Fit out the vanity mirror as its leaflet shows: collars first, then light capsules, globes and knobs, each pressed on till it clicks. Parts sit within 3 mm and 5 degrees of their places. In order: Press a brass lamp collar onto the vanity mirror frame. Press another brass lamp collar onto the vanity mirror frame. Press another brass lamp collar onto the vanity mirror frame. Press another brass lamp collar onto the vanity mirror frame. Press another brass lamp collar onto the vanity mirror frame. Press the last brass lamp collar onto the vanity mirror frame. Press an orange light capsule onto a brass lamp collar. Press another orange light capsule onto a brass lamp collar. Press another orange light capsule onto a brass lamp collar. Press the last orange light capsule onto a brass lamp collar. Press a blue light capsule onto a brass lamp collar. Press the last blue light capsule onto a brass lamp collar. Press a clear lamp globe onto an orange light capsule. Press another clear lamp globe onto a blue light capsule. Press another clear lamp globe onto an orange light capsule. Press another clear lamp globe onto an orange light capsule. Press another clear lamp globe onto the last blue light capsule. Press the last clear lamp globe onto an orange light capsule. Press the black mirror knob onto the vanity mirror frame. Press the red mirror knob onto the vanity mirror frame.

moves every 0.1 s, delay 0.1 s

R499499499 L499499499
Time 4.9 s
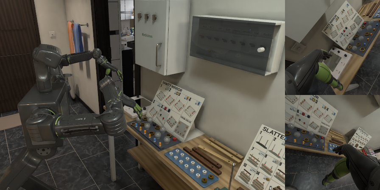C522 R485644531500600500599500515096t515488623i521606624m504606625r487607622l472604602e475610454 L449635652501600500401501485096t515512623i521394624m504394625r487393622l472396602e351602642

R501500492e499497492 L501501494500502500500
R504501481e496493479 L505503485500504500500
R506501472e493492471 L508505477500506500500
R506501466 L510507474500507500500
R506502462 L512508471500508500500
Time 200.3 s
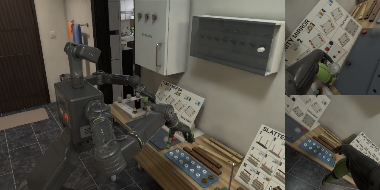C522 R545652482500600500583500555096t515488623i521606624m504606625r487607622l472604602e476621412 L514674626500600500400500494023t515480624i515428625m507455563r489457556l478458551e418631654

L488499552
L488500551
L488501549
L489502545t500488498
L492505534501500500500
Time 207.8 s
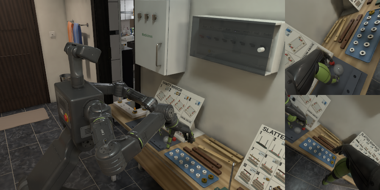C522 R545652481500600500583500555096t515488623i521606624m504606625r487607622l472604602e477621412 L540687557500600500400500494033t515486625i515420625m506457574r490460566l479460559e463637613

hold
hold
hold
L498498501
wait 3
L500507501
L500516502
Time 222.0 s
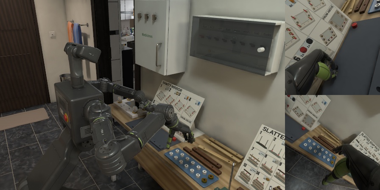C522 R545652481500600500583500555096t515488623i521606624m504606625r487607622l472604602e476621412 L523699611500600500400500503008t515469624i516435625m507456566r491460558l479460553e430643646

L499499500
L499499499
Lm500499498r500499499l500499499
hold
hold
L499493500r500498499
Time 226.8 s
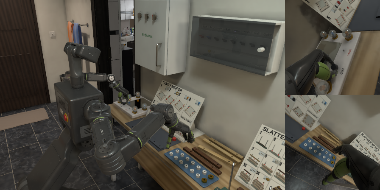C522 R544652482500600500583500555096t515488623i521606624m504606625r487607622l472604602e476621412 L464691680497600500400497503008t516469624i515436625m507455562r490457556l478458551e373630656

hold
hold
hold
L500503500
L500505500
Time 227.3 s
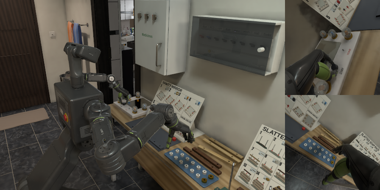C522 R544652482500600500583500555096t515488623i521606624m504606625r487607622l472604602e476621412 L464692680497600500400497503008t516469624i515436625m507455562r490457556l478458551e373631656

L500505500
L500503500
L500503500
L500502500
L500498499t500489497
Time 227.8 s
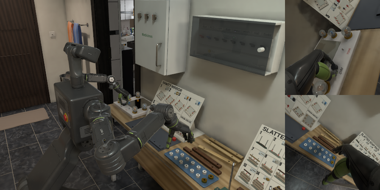C522 R544652481500600500583500555096t515488623i521606624m504606625r487607622l472604602e476621412 L464693681497600500400497503008t516469624i515436625m507455562r490457556l478458551e374631656

L500496499
L500496500
hold
hold
L500499500t500492498i501509498
L500500500t500497499i500503499
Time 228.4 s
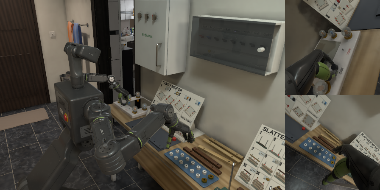C522 R545652482500600500583500555096t515488623i521606624m504606625r487607622l472604602e476621412 L464693680497600500400497503008t516469624i515435625m507455562r490457556l478458551e373631656

L500500500t500501500i500499500
Lt500503500i500497500
Lt500503500i500497500
hold
L499499499t500503500m500501503r500501502l500501501
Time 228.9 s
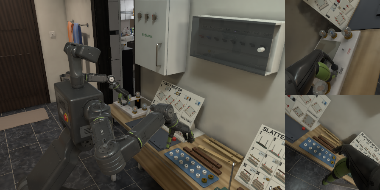C522 R544652482500600500583500555096t515488623i521606624m504606625r487607622l472604602e476621412 L464693681497600500400497503014t515472624i515431625m507455562r490457556l478458551e373631656

L499491499500500498500m500501506r500503503l500501504
L499481500500500497500r500502506l500501503
L500469500m499500506r500501504l501501505
L503462497t500502500i500499500m499500505
L511469487m500500505r500500502l501501504
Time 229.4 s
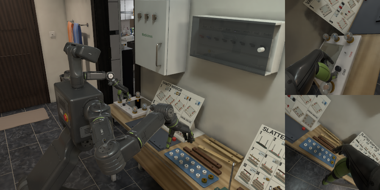C522 R544652482500600500583500555096t515488623i521606624m504606625r487607622l472604602e476621412 L465681680500600500400500503016t515475624i515430625m506456571r490460562l479460557e371628655

L519480474m500500503r500500502
L527491464m500500502r500500502e515498504
L532496458r500500502l500500501e522499505
L533499456m500500501r500500502
L533499456
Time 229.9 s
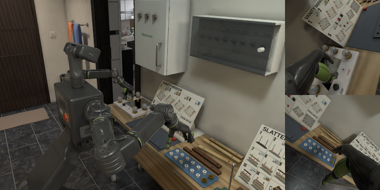C522 R544652482500600500583500555096t515488623i521606624m504606625r487607622l472604602e476621412 L479676661500600500400500503018t515476624i515430625m506457574r490460565l479461560e380628658

L533499456
L533499456
L532500456
L533500456e541501498
L533499456
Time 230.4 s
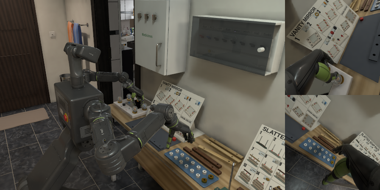C522 R545652482500600500583500555096t515488623i521606624m504606625r487607622l472604602e476621412 L498676637499600500400499503018t515476624i515430625m506457574r490460566l479461560e400630658

L533498457
L532500456
L532500456
L532499457e545500483
L532498457e546498479
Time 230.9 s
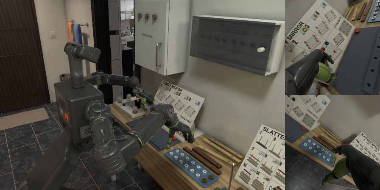C522 R545652481500600500583500555096t515488623i521606624m504606625r487607622l472604602e476621412 L516676613499600500400499503018t515476624i515430625m506457574r490460566l479461560e425632652

L532498456e546499475
L531500457e542501473
L532499457e540500470
L532499457e539501466
L532499456e538500462
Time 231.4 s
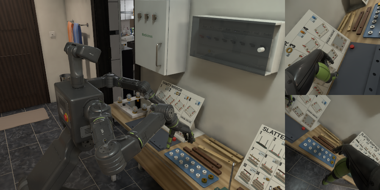C522 R545652481500600500583500555096t515488623i521606624m504606625r487607622l472604602e476621412 L534676589499600500400499503018t515476624i515430625m506457574r490460566l479461560e448631636

L532500456e536498459
L532505458
L529513461
L521524470
L514532480
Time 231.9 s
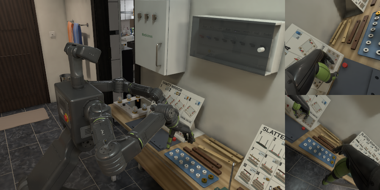C522 R545652481500600500583500555096t515488623i521606624m504606625r487607622l472604602e477621412 L551682567499600500400499503018t515476624i515430625m506457574r490460566l479461560e464634614

L507529491
L501520497
L499509500
hold
L499499501
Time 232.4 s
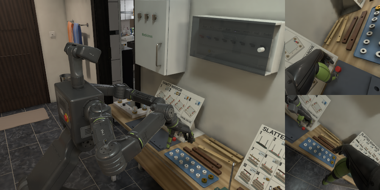C522 R545652481500600500583500556096t515488623i521606624m504606625r487607622l472604602e477621412 L553692565500600500400500503018t515476624i515430625m506457574r490460566l479461560e465639609

hold
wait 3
L497498501
hold
hold
hold
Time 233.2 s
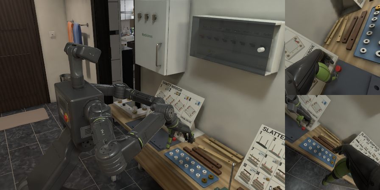C522 R545652481500600500583500555096t515488623i521606624m504606625r487607622l472604602e477621412 L552692565500600500400500503018t515476624i515430625m506457574r490460566l479461560e464639610

L500506500
L500513500
L499515500
L499511500e500503497
L499508500
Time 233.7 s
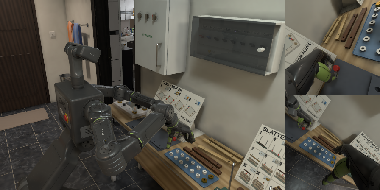C522 R545652481500600500583500555096t515488623i521606624m504606625r487607622l472604602e477621412 L553698565499600500400499503018t515476624i515430625m506457574r490460566l479461560e464642609

L499504500
L498502500
hold
hold
Lt500496500i500505500
hold
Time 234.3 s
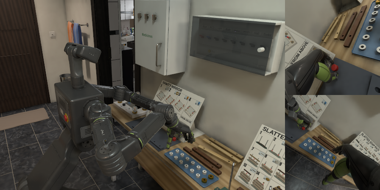C522 R545652481500600500583500555096t515488623i521606624m504606625r487607622l472604602e477621412 L553699565500600500400500503016t515475624i515431625m506457574r490460566l479461560e464642608

Lt500496500i500505500
Lt499496500i500505500
Li500505500
Lt500500499i500502500
Lt501496499i501505498m500500499l500500499
Lt502491498i502509497m500500497r500500497l500500497
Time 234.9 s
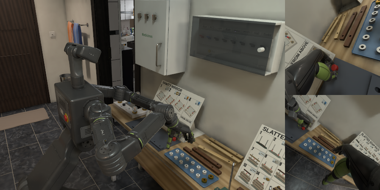C522 R545652481500600500583500555096t515488623i521606624m504606625r487607622l472604602e477621412 L553699565500600500400500503011t515472624i515436626m506457574r490460566l479461560e464642608

Lt501488497i501510496l501500497
Li501509497m500500497r500500497
Li501510497m500500497r500500497l501499498
Lm500500497l500500498
Lm500500497r500500497l500500498
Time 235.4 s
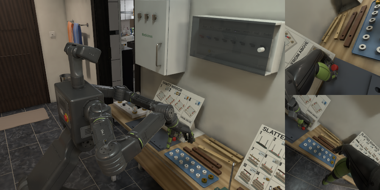C522 R545652481500600500583500555096t515488623i521606624m504606625r487607622l472604602e477621412 L553699565500600500400500503009t515471624i515437625m506456570r490460561l479460556e464642608

L499498500m500500497r500500497l500500498
L499493501
L499486501m500500497r500499498l500499498
L498477501
L497468503
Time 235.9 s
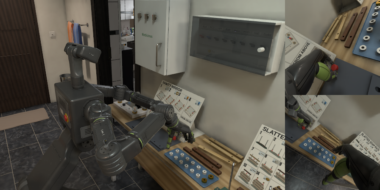C522 R545652481500600500583500555096t515488623i521606624m504606625r487607622l472604602e477621412 L553695565500600500400500503009t515471624i515437625m507456565r491459558l479460553e464640610

L493461509m500499498r499499499l500499499
L487458516e494478521
L479466525e486481531
L474477533r500499499e480488536
L469489540
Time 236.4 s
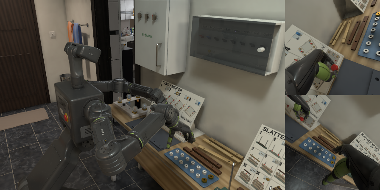C522 R545652481500600500583500555096t515488623i521606624m504606625r487607622l472604602e476621412 L546677573500600500400500503009t515471624i515437625m507455563r490458557l478459551e458631624

L467496542
L467500542
L467500542
L466499542e463498531
L466499542e460496529
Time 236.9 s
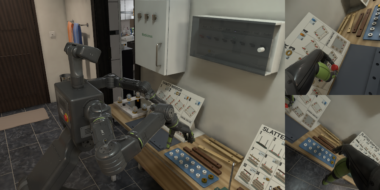C522 R545652482500600500583500555096t515488623i521606624m504606625r487607622l472604602e476621412 L529675596500600500400500503009t515471624i515437625m507455563r490458556l478459551e439632643

L467500542
L467500543
L467500543
L466499542
L467498542
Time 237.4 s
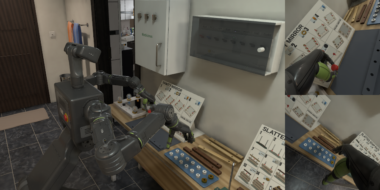C522 R545652482500600500583500555096t515488623i521606624m504606625r487607622l472604602e476621412 L511675619500600500400500503009t515471624i515437625m507455563r490458556l478459551e415631655

L467499543e455494511
L467500543
L467499542
L467499542
L467501543
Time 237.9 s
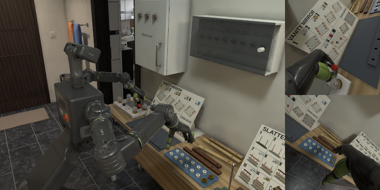C522 R545652481500600500583500555096t515488623i521606624m504606625r487607622l472604602e476621412 L493675642500600500400500503009t515471624i515437625m507455563r490458556l478459551e392629658

L468504542
L469510540
L475519532
L483526523
L491524512e495501499
